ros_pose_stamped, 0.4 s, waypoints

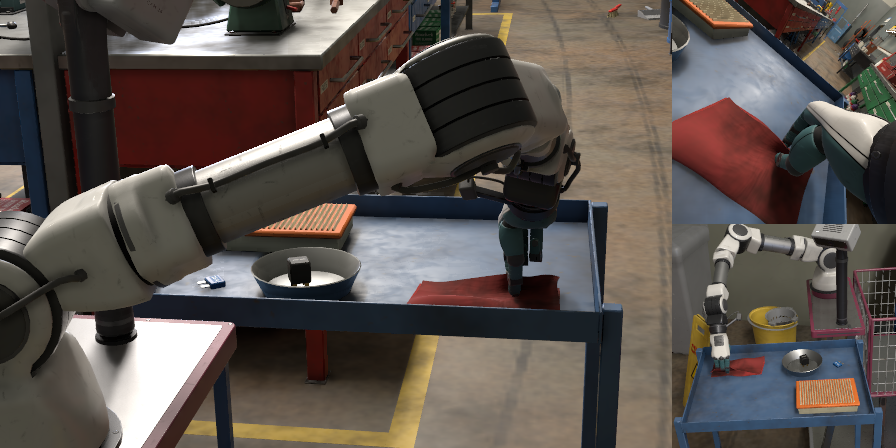R 693 461 14, 0 -4 -100, -11 99 -4, 0, tips 16 38 123, 17 55 124, 6 44 67, -10 41 60. Camera 727 -925 576, -18 93 -32, 98 18 -3
pose: {position: {x: 0.6925, y: 0.4615, z: 0.0143}, orientation: {x: -0.053, y: 0.998, z: -0.021, w: 0.001}}
gripper: {position: 0.0000}
thumb: {thumb_x: 0.0157, thumb_y: 0.0379, thumb_z: 0.1226}
index: {index_x: 0.0165, index_y: 0.0546, index_z: 0.1241}
middle: {middle_x: 0.0062, middle_y: 0.0438, middle_z: 0.0673}
ring: {ring_x: -0.0100, ring_y: 0.0413, ring_z: 0.0596}

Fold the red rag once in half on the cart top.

pose: {position: {x: 0.6912, y: 0.4631, z: 0.0187}, orientation: {x: -0.053, y: 0.997, z: -0.059, w: 0.005}}
thumb: {thumb_x: 0.0156, thumb_y: 0.0444, thumb_z: 0.1209}
index: {index_x: 0.0173, index_y: 0.0469, index_z: 0.1213}
middle: {middle_x: 0.0064, middle_y: 0.0446, middle_z: 0.0663}
ring: {ring_x: -0.0100, ring_y: 0.0421, ring_z: 0.0586}
